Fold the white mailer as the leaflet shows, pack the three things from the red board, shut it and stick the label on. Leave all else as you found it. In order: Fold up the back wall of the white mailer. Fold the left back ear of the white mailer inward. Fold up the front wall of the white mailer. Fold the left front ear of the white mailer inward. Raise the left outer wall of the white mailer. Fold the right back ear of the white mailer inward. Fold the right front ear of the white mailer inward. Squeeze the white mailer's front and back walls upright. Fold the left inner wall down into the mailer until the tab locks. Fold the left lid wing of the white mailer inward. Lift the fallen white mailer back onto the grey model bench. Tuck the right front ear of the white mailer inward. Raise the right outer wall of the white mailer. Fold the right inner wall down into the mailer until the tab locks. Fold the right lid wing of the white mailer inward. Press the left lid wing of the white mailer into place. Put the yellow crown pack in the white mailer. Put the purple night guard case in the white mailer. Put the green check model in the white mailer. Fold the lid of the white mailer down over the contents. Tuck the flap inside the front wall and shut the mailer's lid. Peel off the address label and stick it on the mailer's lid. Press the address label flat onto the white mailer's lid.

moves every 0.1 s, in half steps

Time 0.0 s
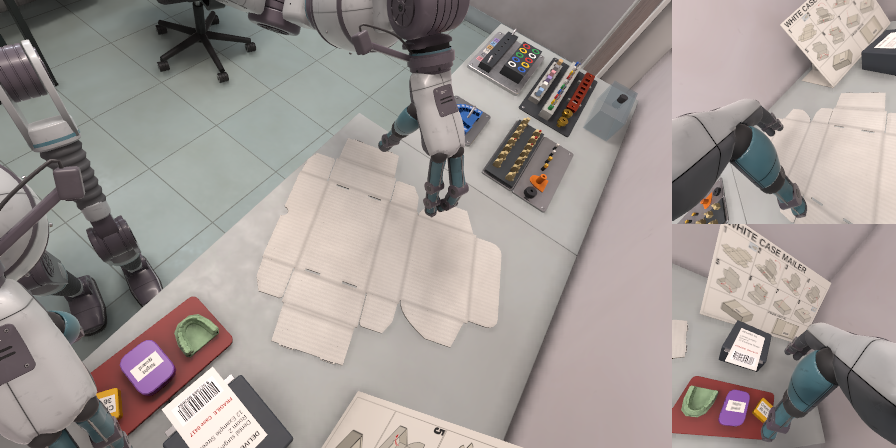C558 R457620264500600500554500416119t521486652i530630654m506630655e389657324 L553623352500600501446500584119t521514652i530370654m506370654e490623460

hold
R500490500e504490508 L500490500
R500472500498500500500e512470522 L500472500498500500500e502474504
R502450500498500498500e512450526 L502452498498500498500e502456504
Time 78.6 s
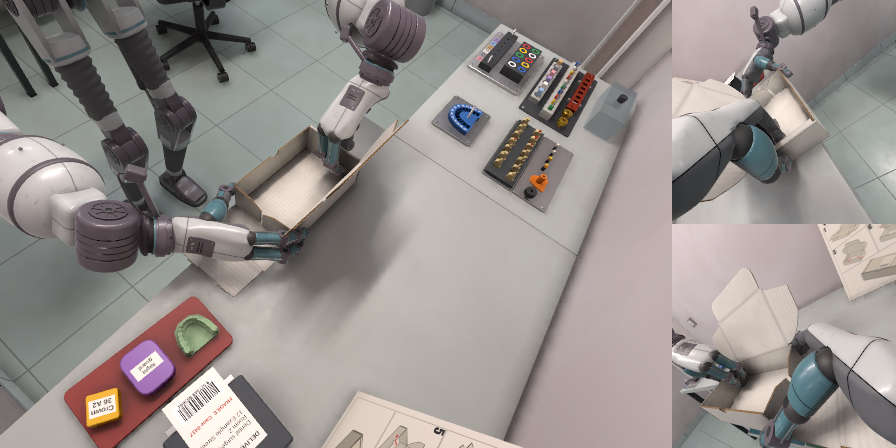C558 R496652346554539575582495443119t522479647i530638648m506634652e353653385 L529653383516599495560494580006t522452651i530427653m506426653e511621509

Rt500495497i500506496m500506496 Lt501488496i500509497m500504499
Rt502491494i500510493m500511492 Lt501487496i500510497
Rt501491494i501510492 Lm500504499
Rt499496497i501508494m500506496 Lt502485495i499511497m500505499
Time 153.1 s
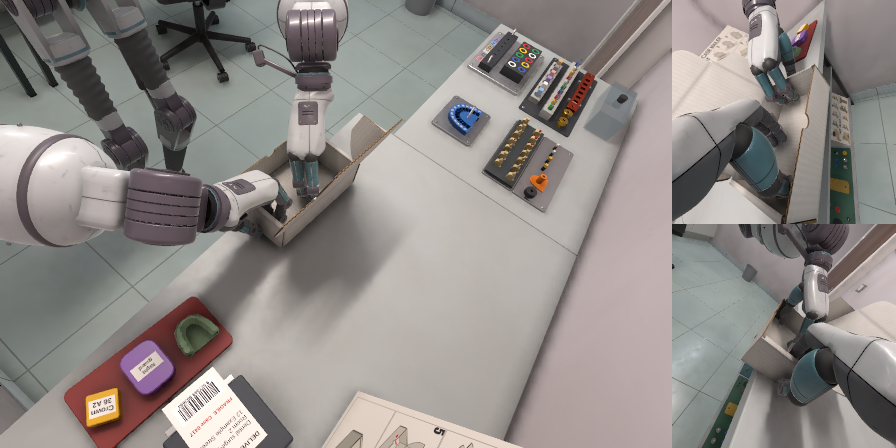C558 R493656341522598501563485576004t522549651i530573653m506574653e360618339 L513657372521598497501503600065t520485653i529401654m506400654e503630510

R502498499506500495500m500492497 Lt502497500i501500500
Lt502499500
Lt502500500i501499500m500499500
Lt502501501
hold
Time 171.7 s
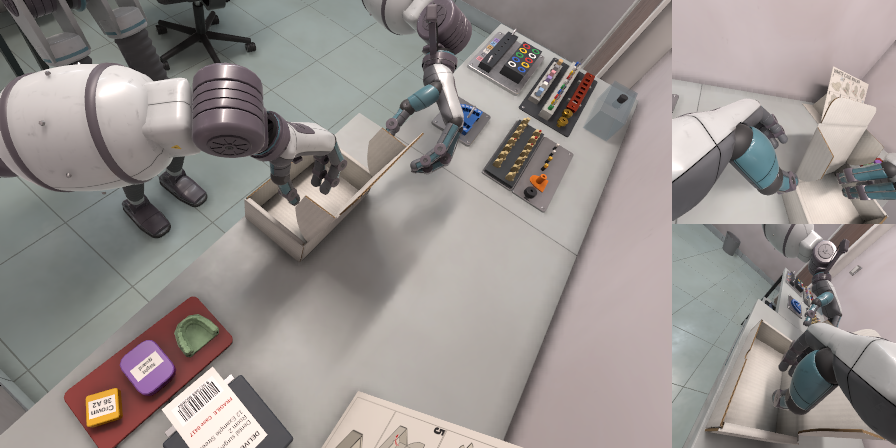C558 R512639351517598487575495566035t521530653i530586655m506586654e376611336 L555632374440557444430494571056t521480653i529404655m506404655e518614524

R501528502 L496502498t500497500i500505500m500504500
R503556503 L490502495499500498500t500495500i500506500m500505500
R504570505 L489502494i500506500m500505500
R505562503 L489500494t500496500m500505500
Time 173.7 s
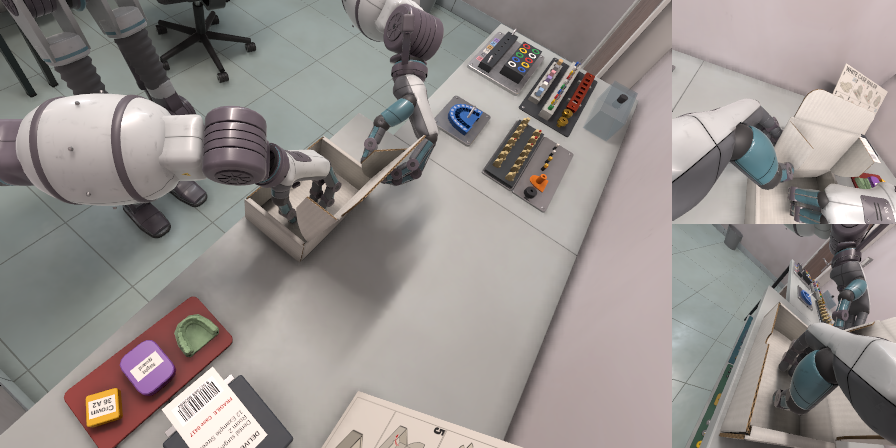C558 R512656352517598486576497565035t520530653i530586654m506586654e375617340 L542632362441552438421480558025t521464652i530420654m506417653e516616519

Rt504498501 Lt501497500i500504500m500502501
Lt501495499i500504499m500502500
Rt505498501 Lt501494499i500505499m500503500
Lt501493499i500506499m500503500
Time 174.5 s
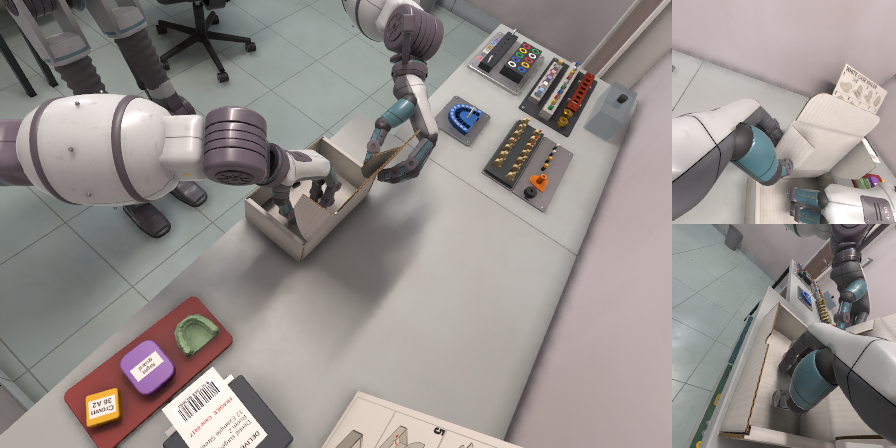C558 R513656352517598486575496566036t521530653i530586655m506586654e375617340 L542632362441552438421480558013t522457652i530425653m506424653e516616519

hold
Lt500495499
L503502497i500505499
Rt506497500i499501500 L505502496t500497499i500503499
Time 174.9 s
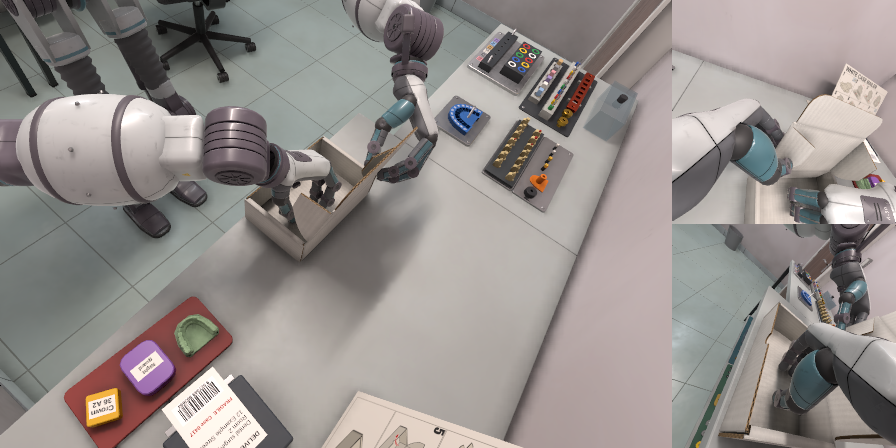C558 R513656352517598486575496566036t521530653i530586655m506586654e375617340 L542632362441552438421480558010t522456651i530427653m506425653e516616519

L514504488t500499500i500501500
L524508482
L521508485t500500499i500499500m500499500
R499524498503500500500t506498501 L510506494t500498499i500501499m500501500
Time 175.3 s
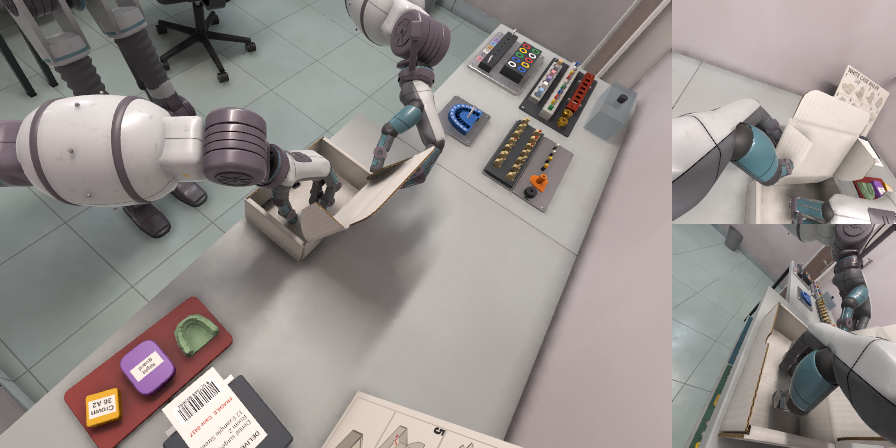C558 R513656352517598486575496566036t521529653i529586655m506586654e375617340 L545633360441552438421480558012t522458652i530426653m506425653e516616515

Ri500501500 L503504500502502499500t500499499i500500499m500499500
Ri501501500 L500502506502504499500t499500500i500499500m500498500
L499502514503508500500t499504500i500495500m500494500
Rt502500501i501498500m500499500 L500502521502510499500t499502500i500497500m500497500
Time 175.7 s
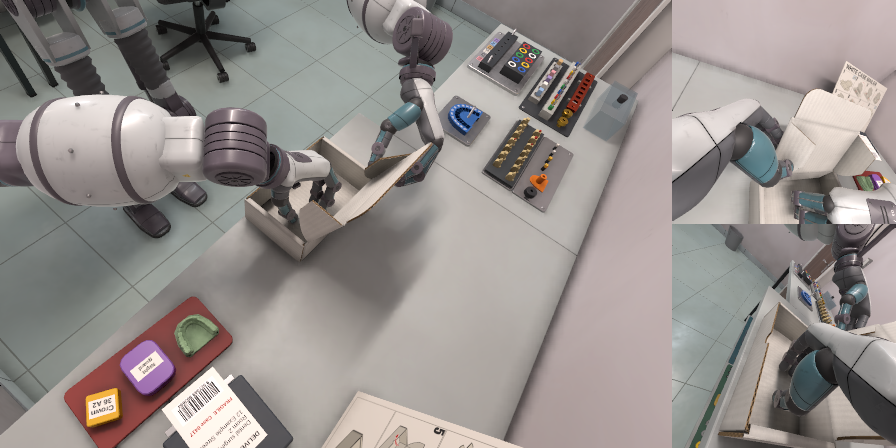C558 R513656352517598486575496566036t521530653i530587654m506586654e376617340 L545633362439553442424479561019t522460652i530422653m506421653e517615516

Rt501504499i500496499m500498499 L505500527496512493500t499506500i500495500m500495501
Rt501506499i500494499m500498499 L510500531493514485500m500497501e503494531
Ri500495499 L519500528490514482500t500510501i500493501m500494501
L528500526488510484500t500505501m500497501
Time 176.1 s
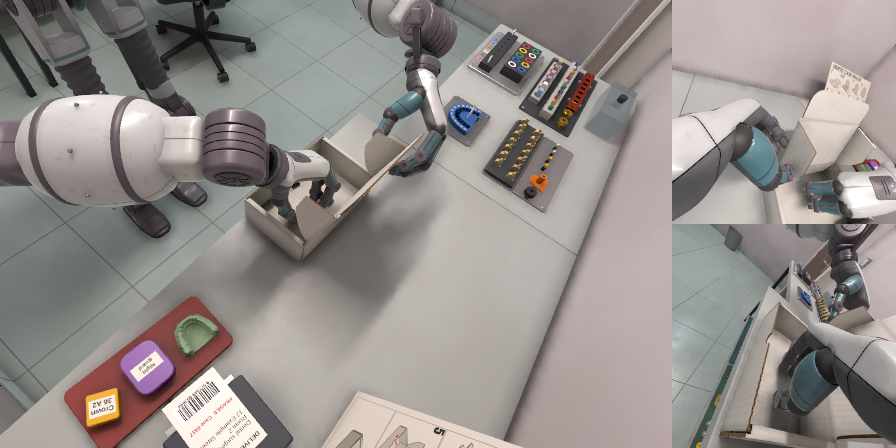C558 R512656352517598487575496566034t520530652i529585654m506584654e375617340 L546632368439556444428489568029t521466652i530417654m506417654e518614522

L537502531494506490500t500506501i500493501m500494501
L545498537t500507500i500494500m500492500
R502522499 L551494544t501510501i500492500m500490500
Rt502505500 L547498542
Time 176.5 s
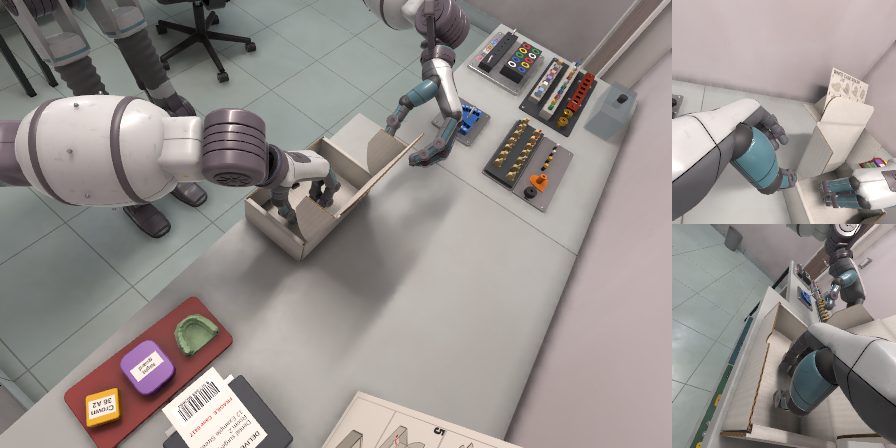C558 R512656352517598487575496566033t520531652i529584654m506584654e375617340 L556631377441558444429495570051t521477653i530406654m506407654e518613527

Rt502504500i500498500 L529500525m500496500
Lt500501500
Rt502503500 L503504497
Rt502502500i501500500m500501500
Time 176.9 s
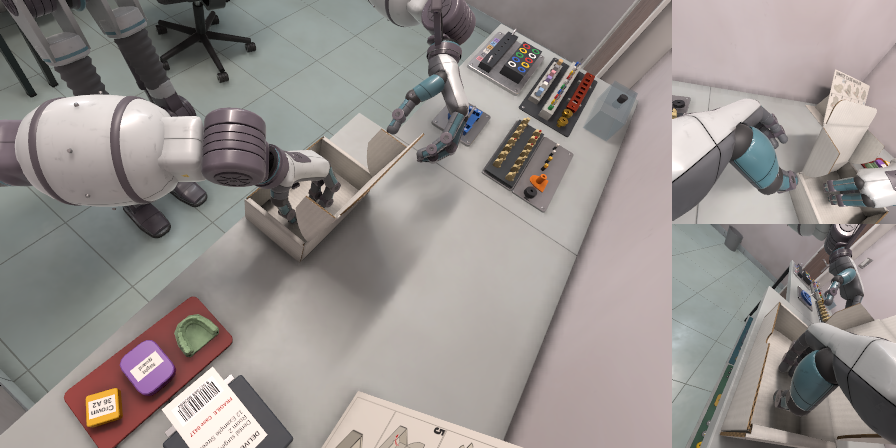C558 R512656352517598487575496566033t520531652i529584654m506584654e375617340 L558631380440557444429495570055t522479653i530405654m506404654e518612528

hold
Rt502501500i500501500
hold
Rt501502500i500500501 L506504498
Rt502504500i500499500m500499500
L503504497
hold
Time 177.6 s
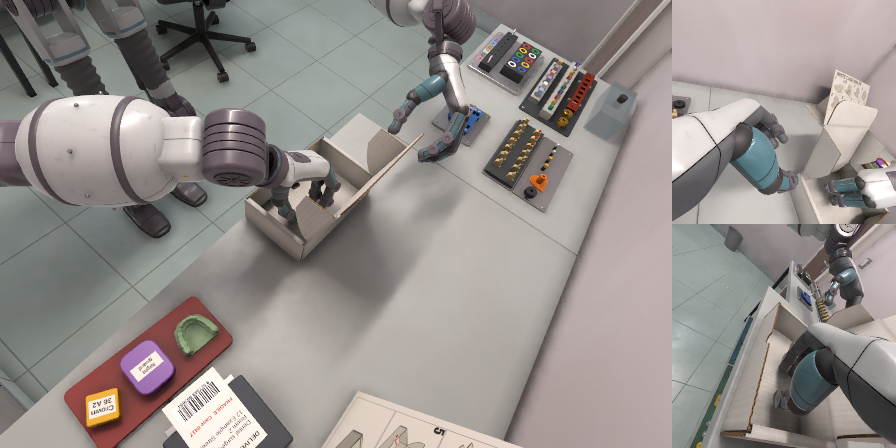C558 R512656352517598487575496566033t520531652i530584654m506584654e375617340 L559631379440557444429495570055t522479653i530405654m506404654e518612528

Rt502503500
R502508499t502502500 L500506500498500501500t500504500i500497500m500497500
R502486499i500500501m500501500 L494512502496498501500t500507500i500493500m500493500
R502460499t502501500 L490516503496498501500t500510500i500490500m500491500
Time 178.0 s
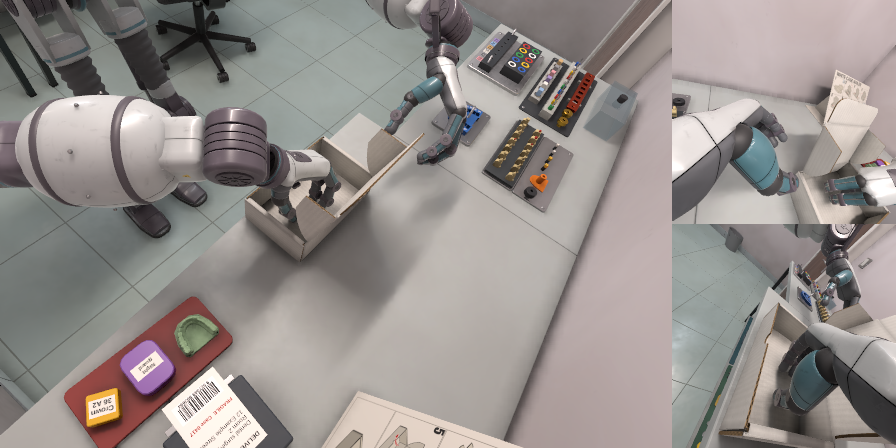C558 R513654352517598487575496566031t521532652i529584654m506585654e375617340 L558633380441556443428496570065t522484653i530400654m506399654e517613529

R500438500502502499500t500498501i500503501m500502501 L484514506496498501500t500511500i500489500m500490500
R498434501i500502500 L482512507496498501500t500511500i500490500m500489500
R498436501 L482518507496498501500t500511500i500490500m500489500
R479444491499508498500t500496500i500503500m500503500 L485518505494498502500t500511500i500490500m500489500
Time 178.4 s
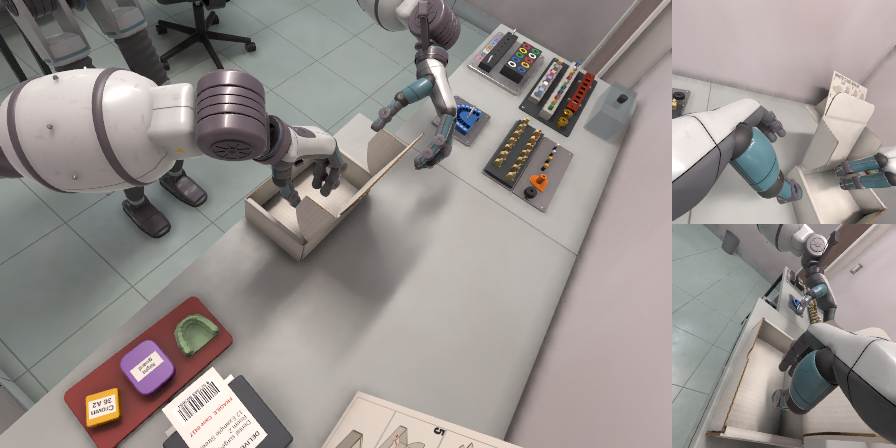C558 R512641352517598487576495565035t521530653i530586655m506586654e377613337 L555634381441554440428497569089t521496654i530388655m506387654e515616532

R444460474499526496500t500493500i500507500m500506500 L485518505494498502500t500511500i500490500m500490500
R414476461499538493500t500492500i500508500m500508500 L481520506496498501500t500511499i500493501m500490500e489510518
R404482456501542492500 L481514506496498501500t500510498i500493500m500489500
R409488449501542492500 L482514507496498501500i500494499
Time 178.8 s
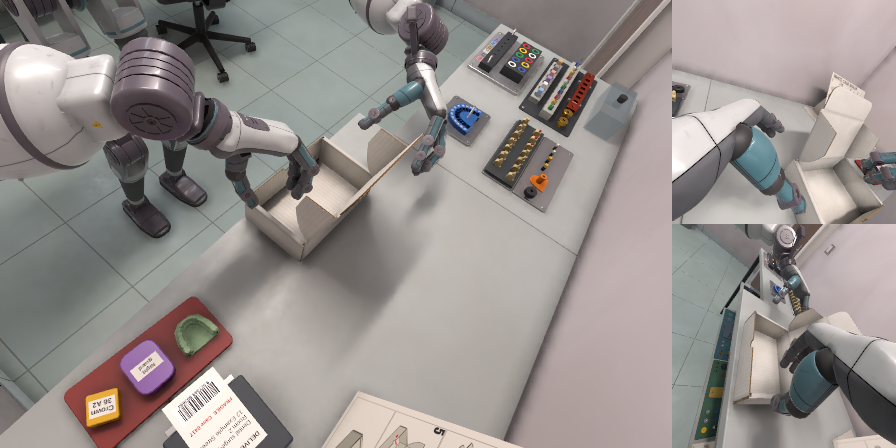C558 R495634343518597482590491542052t521522653i530594655m506594655e357610334 L551638382442551437426499568119t521512652i530374655m506372655e512619535

R418496444500544494500 L485518507497498503500i500495498
R425500438502546496500 L487518506495498504500i500497499m500499500
R433502431503548497500 L485520505494498502500
R438506424504552499500 L484520506496498501500
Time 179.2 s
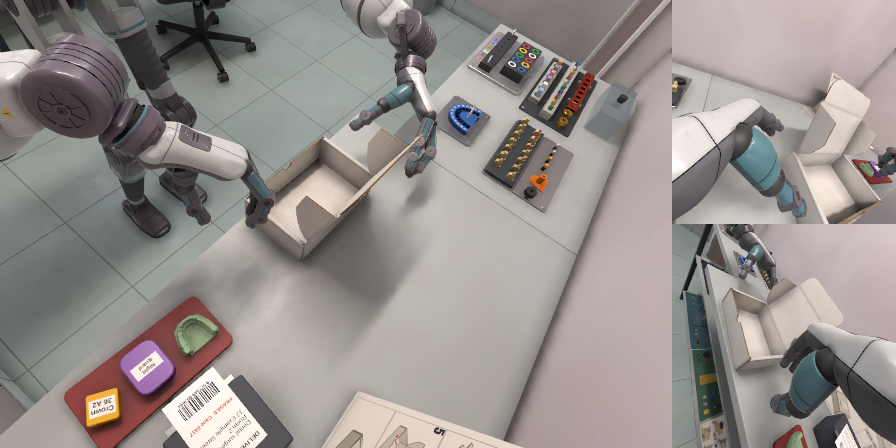C558 R479633330514597478599488508053t521522653i530594655m506595655e337607334 L548641383442548434425501566119t521514652i530371654m506369655e509622538

R442506418506554500500 L484514506496498501500
R448508415506554500500 L485514505496498501500
R453510411507554502500 L485518505494498502500
R454512407507556502500 L485518505494498502500
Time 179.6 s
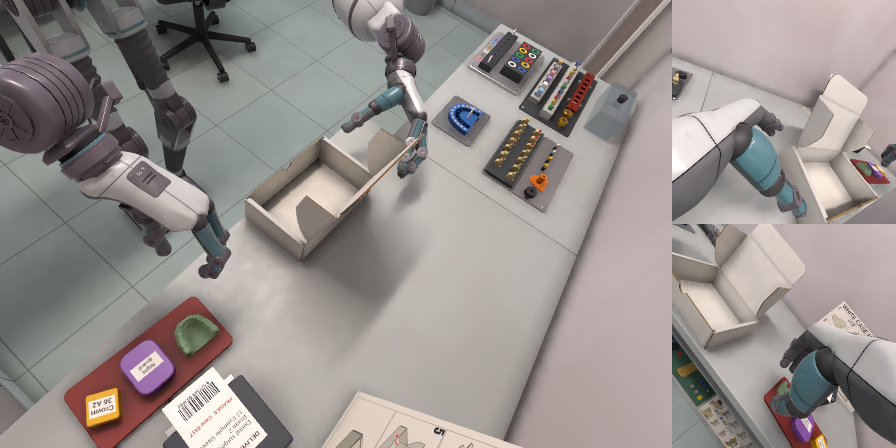C558 R468635311506598480594488468053t521522653i530594655m506595655e329607336 L545644384443545432424502565119t521514652i530371654m506369655e506625540

R458512405505556503500 L484516506496498501500
R458514405507556505500e510508502 L484516506496498501500
R459514403507558505500 L484516506496498501500
R461514402507558505500 L485516505494498502500
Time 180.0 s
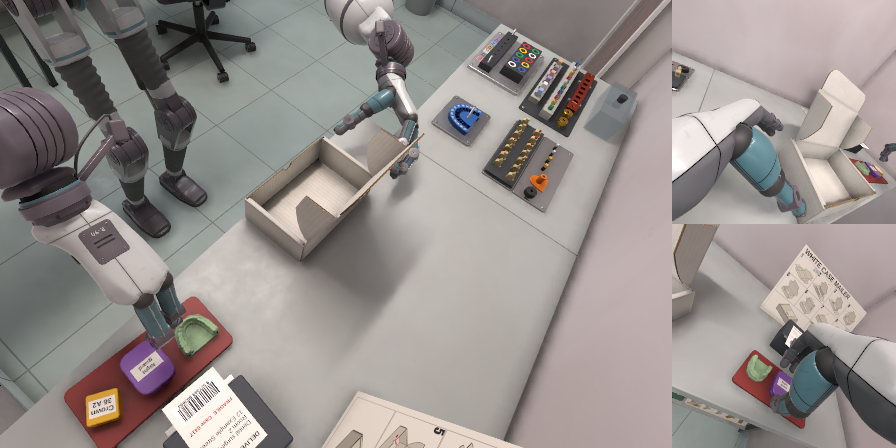C558 R459637291496599486573493432053t521522653i530594655m506595655e330609337 L542646385444543429423504564119t521514652i530370654m506369655e502628542

R461514402507558505500 L485516505
R462512401507558505500 L484516506496498501500
R462514401507558505500 L484516506496496501500
R470512423505544503500 L487514503497498503500
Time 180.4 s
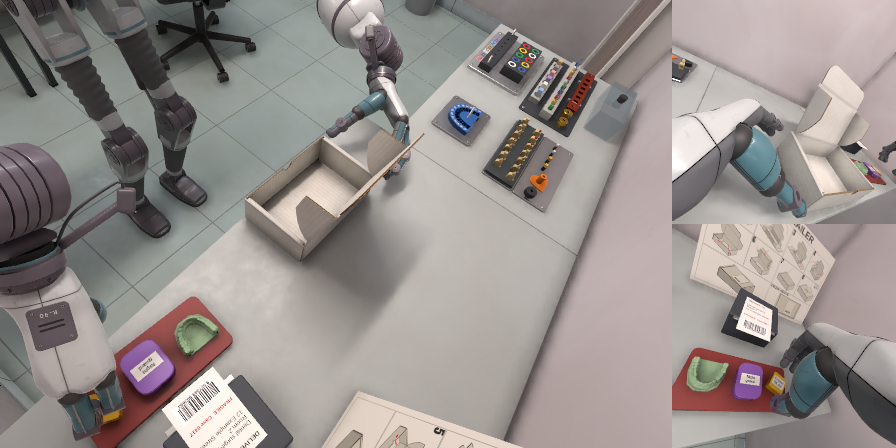C558 R450639270490599495539499408053t521522653i530594655m506595655e338612337 L538650386445540427422505562119t521514652i530370654m506369655e498631544

R486506462503522503500
hold
hold
L498502501
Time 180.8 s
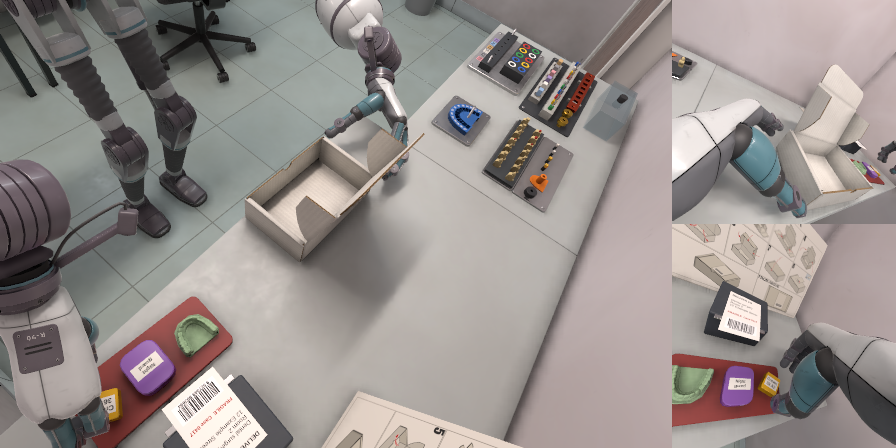C558 R449640268489599496535500406053t521522653i530594655m506595655e341612336 L538650386444539427422505562119t521514652i530370654m506369655e497632544

hold
hold
L497498500
R501500502 L496498501
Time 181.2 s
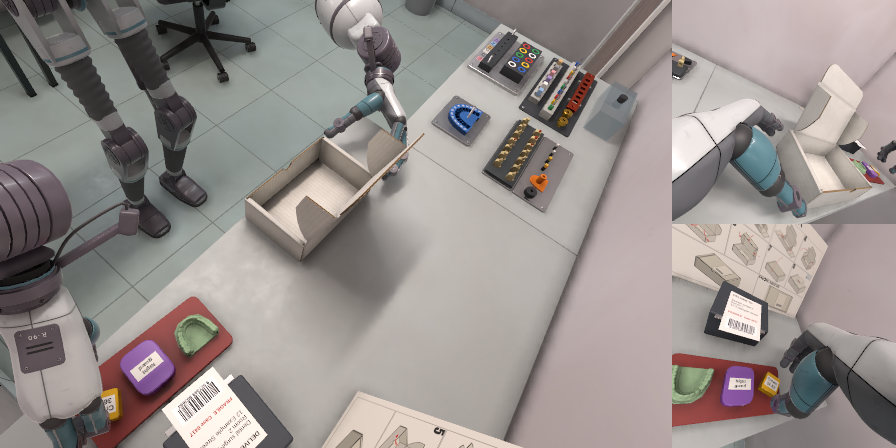C558 R449640268489599496535500406053t521522653i530594655m506595655e341612336 L538650386444539427422505562119t521514652i530370654m506369655e497632545

hold
hold
hold
Li500499500
Lt500506498i500491496m500496498
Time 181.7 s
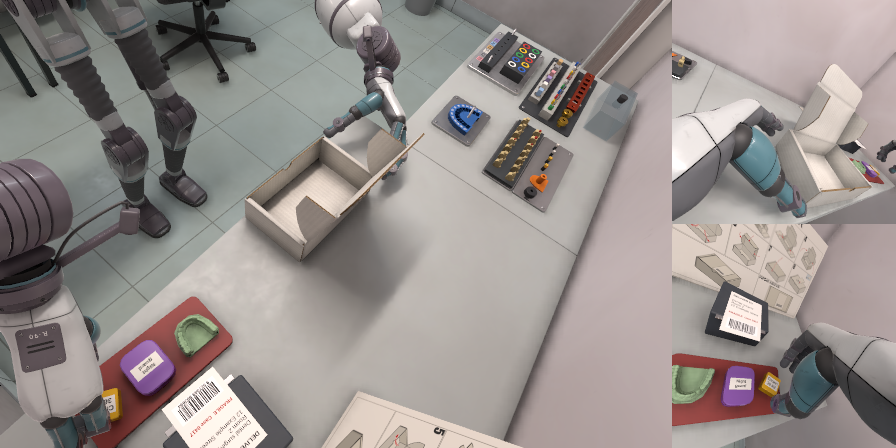C558 R449640268489599496535500406053t521522653i530594655m506595655e341612336 L537650387444539427422505562119t521514652i530370653m506369655e497631545

Lt500516492i500481489m500489493
Lt501524485i500476483m500478485
Lt501523482i500480482m500478483
Lt498514487m500487488
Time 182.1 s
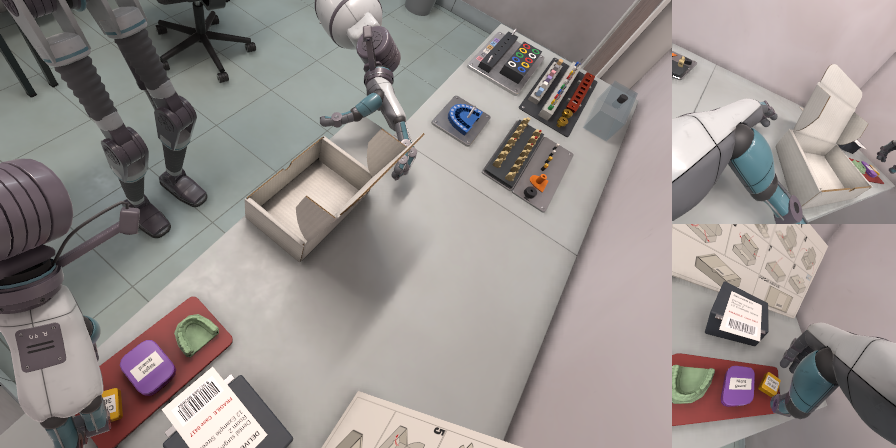C558 R449640268489599496535500406053t521522653i530594655m506595655e341612336 L537650387444539427422505562119t522538638i530346637m506349641e497632545

Lt499506493i500494493m500491491
Lt500502497
hold
R500508497
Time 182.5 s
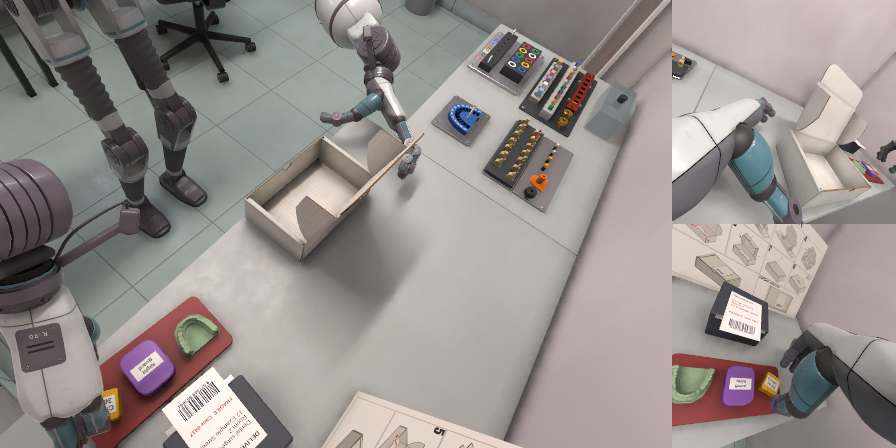C558 R449640268489599496535500406053t521522653i530594655m506595655e341612336 L537650387444539427422505562119t521544630i530341630m505340632e497632545

R504534486
R506558479t500504500i500497500m500497500e505510506
R504560486t500507500i500494500m500495500
R502546496m500495500
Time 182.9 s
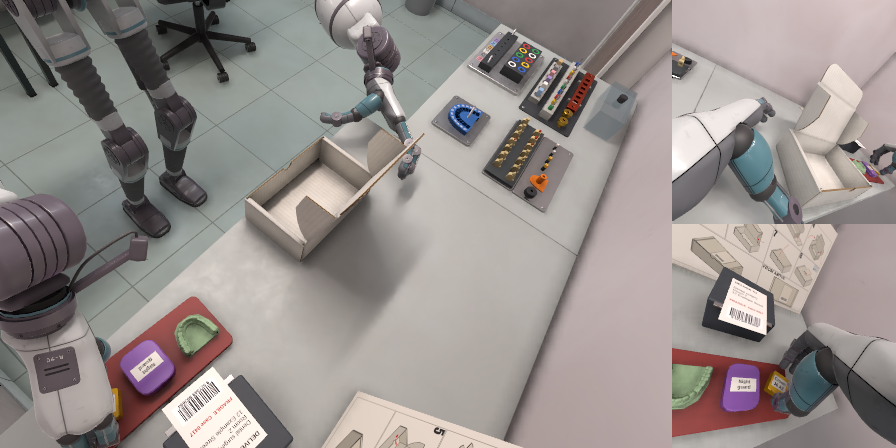C558 R450650265489599496535500406044t521526653i530590655m506591655e342614338 L537650386444539427422505562119t522544630i530340630m505340632e497632545

R498534501t500505500i500494500m500495500
R498524501t500504500i500494500m500495500
R500512500t500504500i500494500m500495500
Rt500499500i500499500m500495500
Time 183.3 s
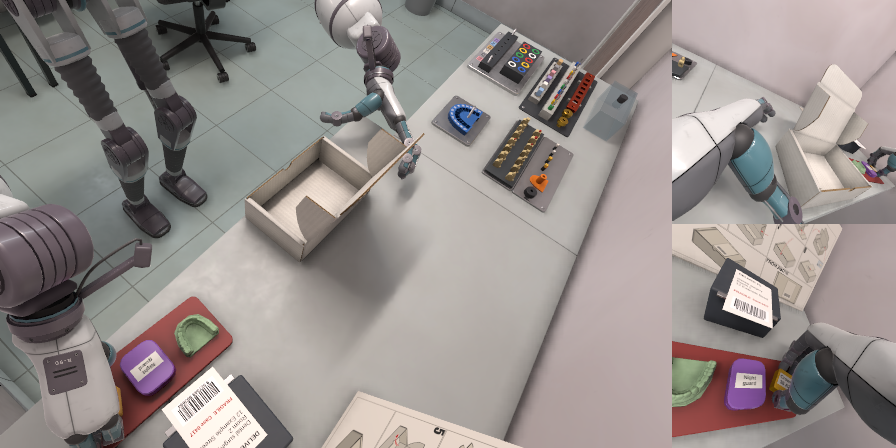C558 R450654265489599496535500406036t521529654i529585655m506586655e342616339 L537650387444539427422505562119t522544630i530340630m505340632e497631545

R500504500t501504499i500497499m500499499
Rt501510498i500493498m500499499
Rt502516497i500491498m500498499
R500500500m500497499
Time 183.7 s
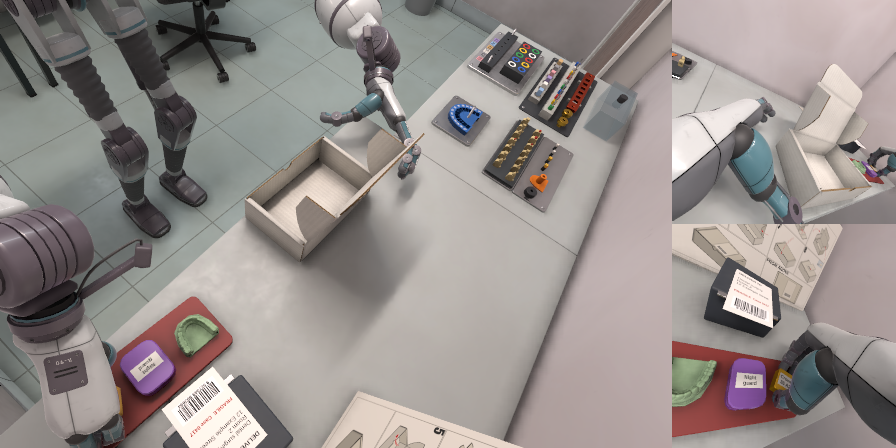C558 R450654265489599496535500406034t521530653i530585655m506586654e342616339 L537650387444539427422505562119t522544630i530340630m505340632e497632545

R500496500i500490498m500496499
R500490500t501514497
R500478500
R498466501
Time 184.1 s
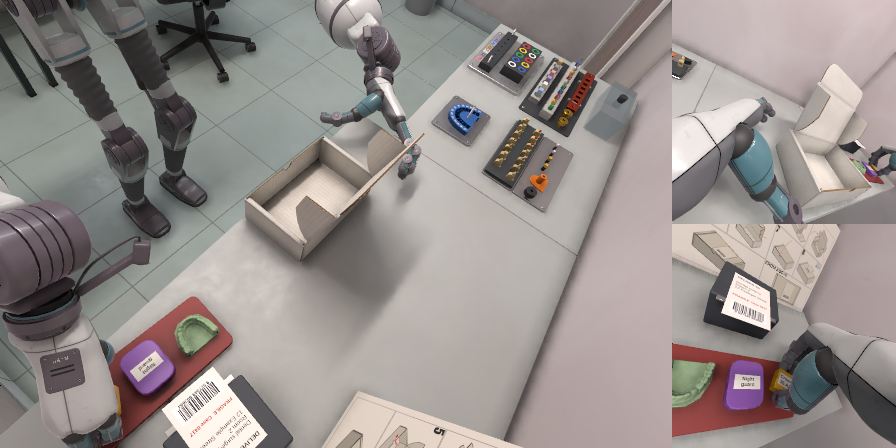C558 R450651265489599496535500406034t521530653i530584655m506586654e342615339 L537650386444539427422505562119t522544630i530340630m505340632e497632545

R495450504
R490440506
R485438510
R486450512
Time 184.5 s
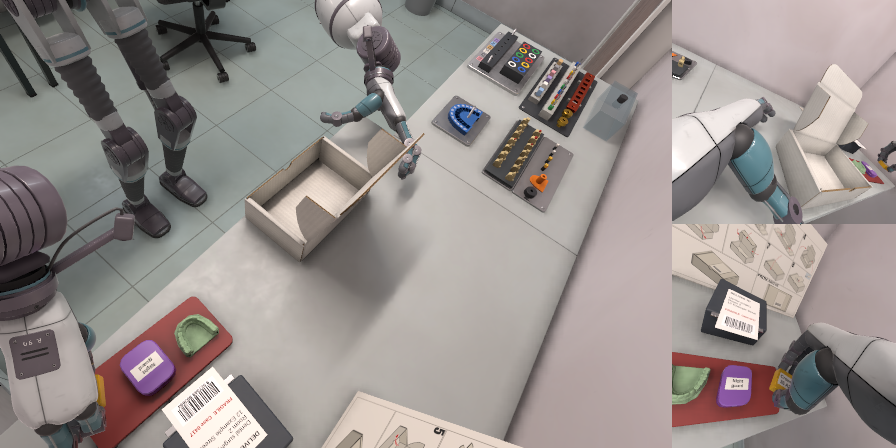C558 R448639267489599495535500406034t521530653i530584655m506586654e340612336 L537650387444539427422505562119t522544630i530340630m505340632e497632545

R492472507
hold
hold
hold
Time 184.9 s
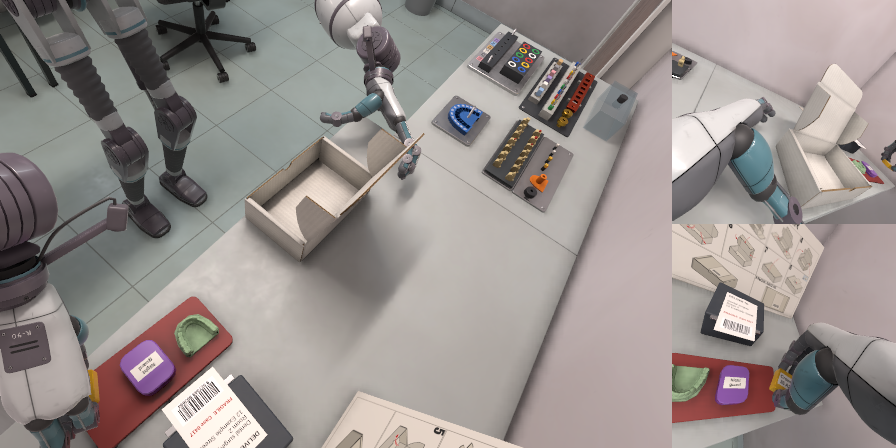C558 R447637267489599496535500406034t521530653i530584655m506586654e339611336 L537650386444539427422505562119t522544630i530340630m505340632e497632545

R516494552496480498500e474496504
R535488605490458495500e453498509
R543486629488448495500e451500513
R544486628490448495500e462500511
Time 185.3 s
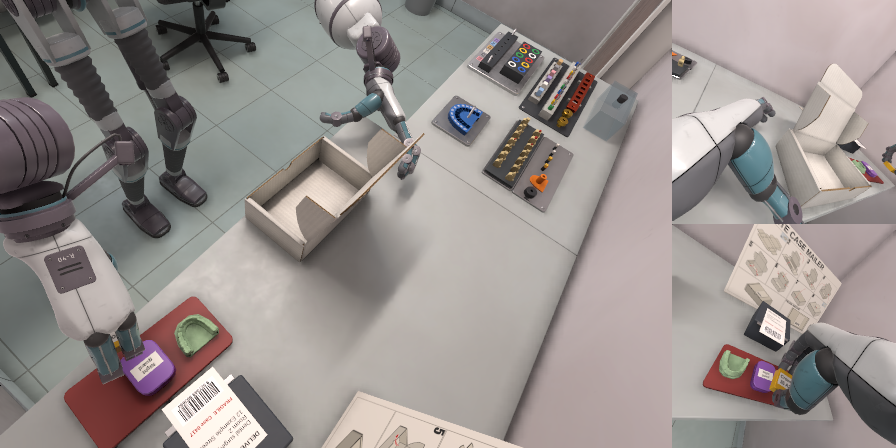C558 R454635288494599486560493420034t521531653i530584655m506586654e332610337 L537650387444539427422505562119t522544630i530340630m505340632e497632545

R546488624492448494500
R548492623493448495500
R549492619492450497500
R551490617493450498500
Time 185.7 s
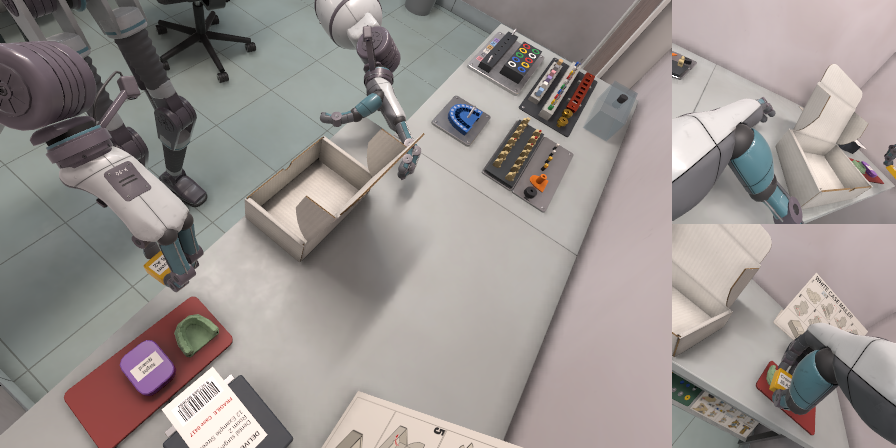C558 R465633313503598479584486448034t521531653i530584655m506586654e329611339 L537650386444539427422505562119t522544630i530340630m505340632e497631545

R555494613496450498500
R560496607497452500500
R568500597498454501500
R577502589501456504500
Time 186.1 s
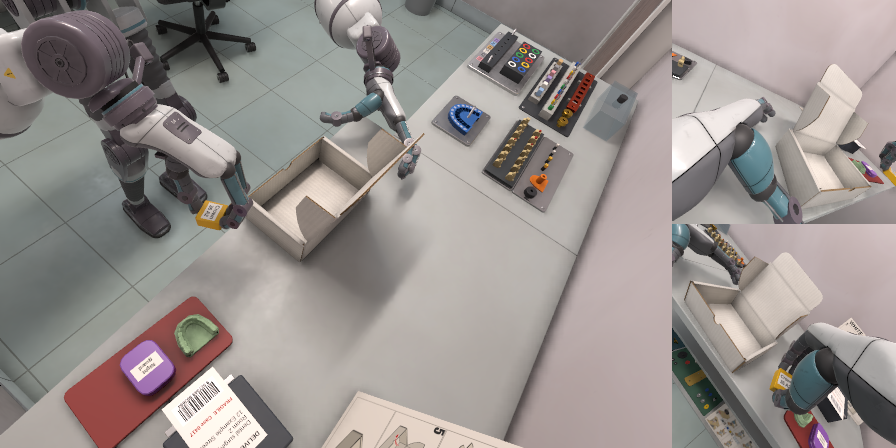C558 R478632335509597478597486479034t521531653i530584655m506586654e336613339 L537650387444539427422505562119t522544630i530340630m505340632e497631545

R589506576504458507500
R602512563508462512500
R613518545512466516500
R612526533513470518500
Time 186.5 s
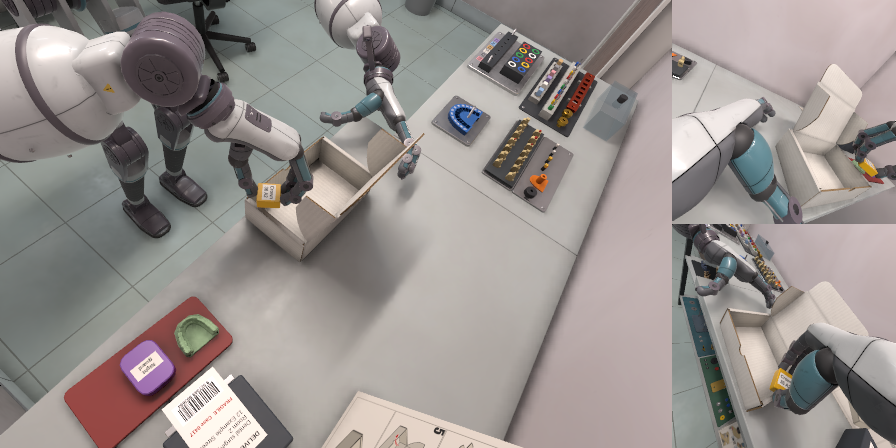C558 R499635347504599485600497506034t521531653i530584655m506586654e360616338 L537650386444539427422505562119t522544630i530340630m505340632e497631545

R574542518509482511500
R526560506
R499570498
R494568500
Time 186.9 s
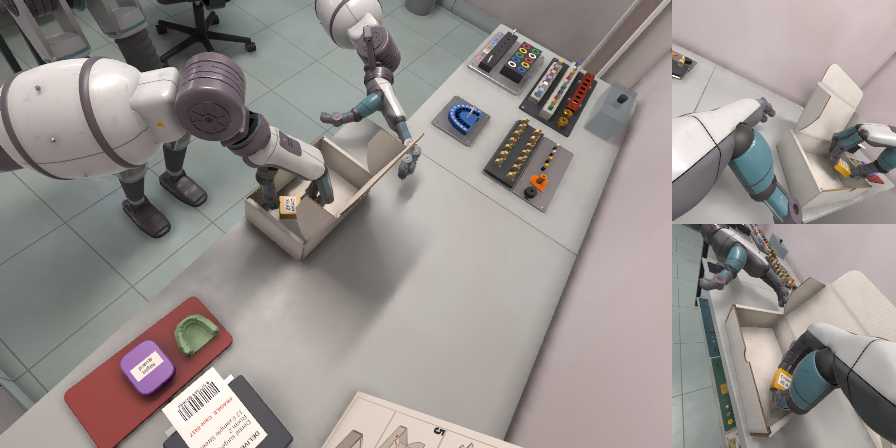C558 R505648349501599488599500511034t521531653i530584655m506586654e370619341 L537650387444539427422505562119t522544630i530340630m505340632e497631545

R497558500
R500544500t502511498i500492498m500497499
R502522499t500504500i500497500m500499500
R500508500t500499500i500501500m500501500
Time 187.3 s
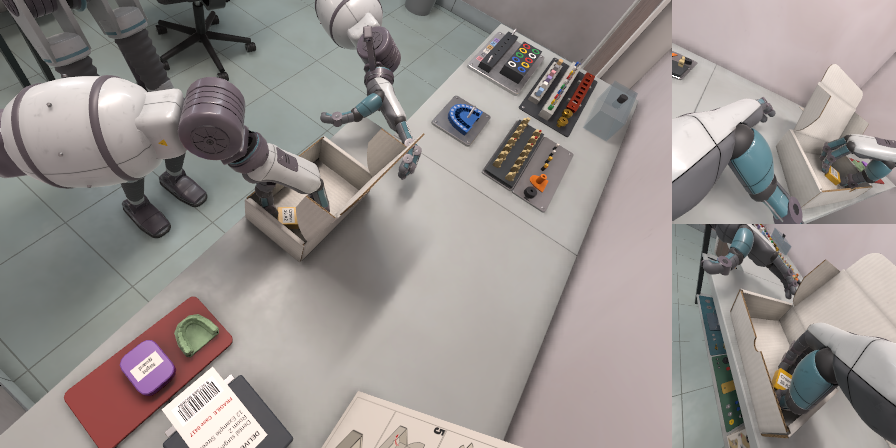C558 R505656349502599488599500511036t521529654i530585655m506586654e368622343 L538650387444539427422505562119t522544630i530340630m505340632e497631545

hold
Ri500501500m500501500
Rt500499500i500501500m500501500
Rt500497500i500503500m500503500
Rt500496500i500503500m500503500
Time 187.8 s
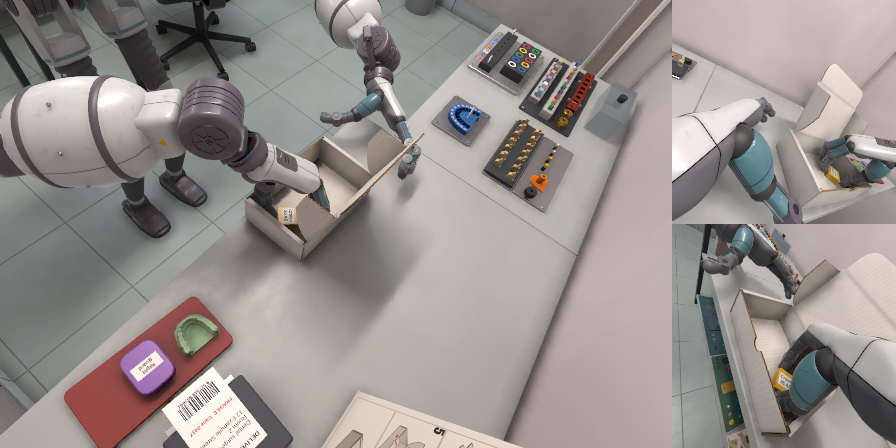C558 R505656349502599488599500510040t521528653i530587655m506588654e367622343 L537650387444539427422505562119t522544630i530340630m505340632e497631545

Rt500498500i500503500m500502500
hold
R500494500
R500466500
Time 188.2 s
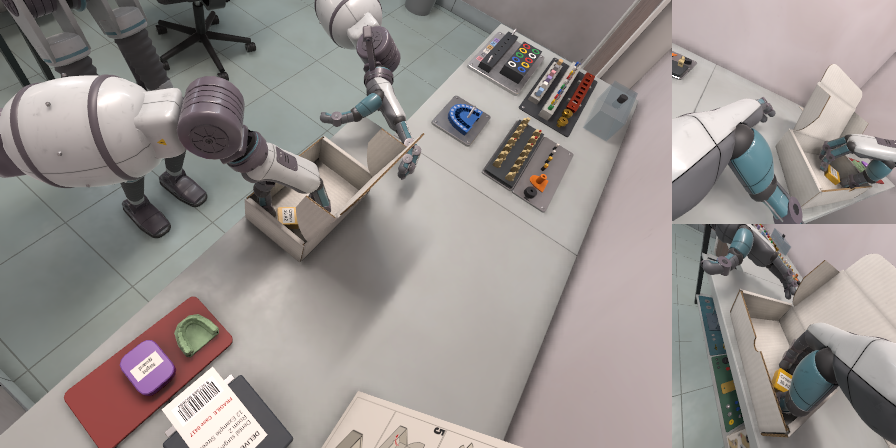C558 R505655349502599488599500510044t521525653i530590655m506590654e367622343 L537650387444539427422505562119t522544630i530340630m505340632e497631545

R500434500
R500418500
R494422500m500501500
R472440495496504495500t501496500i500504500m500504500
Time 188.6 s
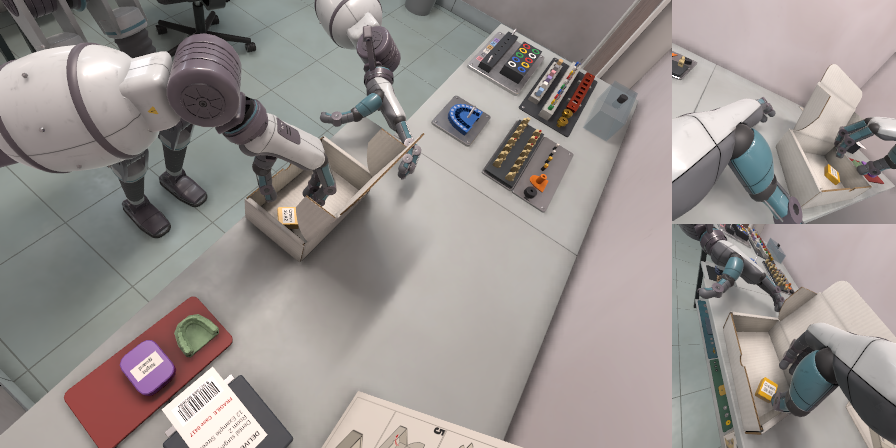C558 R504638349502599488599499510045t521525653i530590655m506591654e370617340 L537650387444539427422505562119t522544630i530340630m505340632e497631545

R447462488492510491500t501493500i500508500m500508500
R431478481491514487500t500490500i500510500m500510500
R429482476492514488500t500489500i500510500m500510500
R436488468494514490500t500488500i500511500m500510500
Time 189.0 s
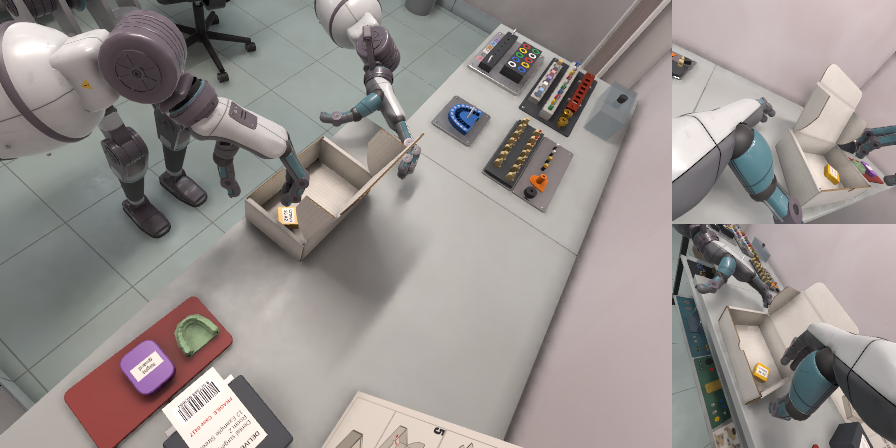C558 R491633344510598481600490501069t521514653i530603655m506603654e354616338 L537650386444539427422505562119t522544630i530340630m505340632e497631545

R445492460496516493500m500508500
R452500454499518496500
R457500447500520497500e449480493
R461504439500520500500 L500500500
